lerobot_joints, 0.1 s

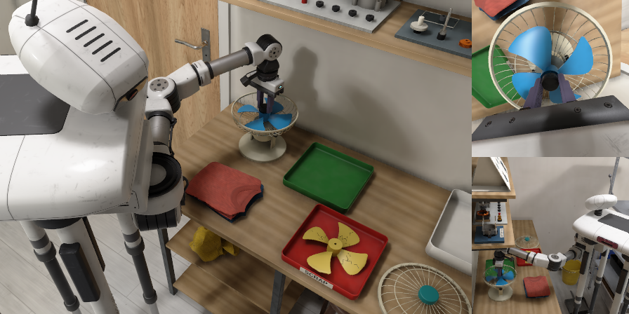R joints -96 97 84 73 85 98 159, 557 521 187, 0 0 -100, -67 74 0, 30. Torso joints 628. Base. Camera 375 -646 1059, 5 73 -69, 100 -7 0
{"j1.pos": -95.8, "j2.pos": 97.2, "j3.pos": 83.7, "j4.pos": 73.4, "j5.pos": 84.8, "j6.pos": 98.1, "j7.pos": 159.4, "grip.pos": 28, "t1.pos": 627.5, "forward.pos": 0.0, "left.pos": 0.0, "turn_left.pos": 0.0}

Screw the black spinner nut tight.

{"j1.pos": -96.0, "j2.pos": 97.0, "j3.pos": 83.6, "j4.pos": 73.5, "j5.pos": 84.8, "j6.pos": 97.8, "j7.pos": 159.3, "grip.pos": 39, "t1.pos": 627.6, "forward.pos": 0.0, "left.pos": 0.0, "turn_left.pos": 0.0}
